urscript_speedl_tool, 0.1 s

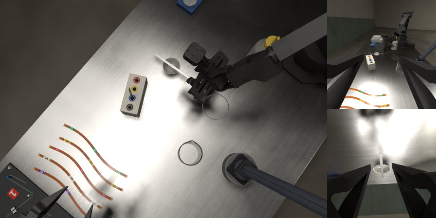R 89 811 260, -42 86 30, -59 -1 -81, 40. L -189 597 -89, 55 19 81, 83 1 -56, 66. Camera 886, 0 98 18, 100 0 0

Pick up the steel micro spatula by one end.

speedl(in_tool([0.001, -0.002, 0.008, 0.00, 0.00, 0.00]), a=5) # right
rq_move(102) # right
speedl(in_tool([0.000, 0.000, 0.000, 0.00, 0.00, 0.00]), a=5) # left
rq_move(0) # left
